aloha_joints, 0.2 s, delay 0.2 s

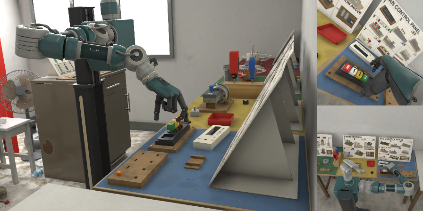R joints 43 94 -56 122 61 -46 42, 451 -358 79, 1 1 -100, 100 -1 1, 75, tips 15 -4 125, 20 98 126, 3 75 122, -10 40 66, -21 39 59. Torso joints 631. Camera 824 -1332 383, -38 89 -24, 92 38 -6
[0.755, 1.646, -0.981, 2.135, 1.066, -0.808, 0.739, 0.78, 0.015, -0.004, 0.125, 0.020, 0.098, 0.126, 0.003, 0.075, 0.122, -0.010, 0.040, 0.066, -0.021, 0.039, 0.059, 0.631]

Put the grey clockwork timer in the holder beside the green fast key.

[0.755, 1.646, -0.981, 2.135, 1.066, -0.808, 0.739, 1.00, 0.015, -0.012, 0.123, 0.023, 0.106, 0.125, 0.007, 0.107, 0.125, -0.010, 0.040, 0.066, -0.021, 0.039, 0.059, 0.631]
